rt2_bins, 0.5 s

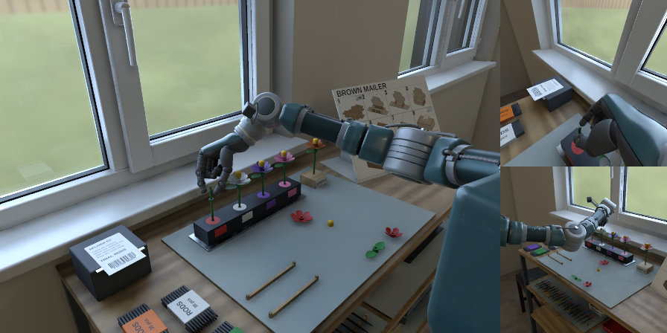R 647 141 939, -36 37 -86, 68 73 3, 6, tips 15 32 125, 15 63 126, 7 43 74, -10 40 66, -22 39 59. Base. Camera -43 375 1329, 82 -40 -42, -45 -89 -3

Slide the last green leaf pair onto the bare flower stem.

0 129 100 161 124 125 122 232 128 126 128 128 129 128 128 128 128 128 128 128 128 128 128 128 128 128
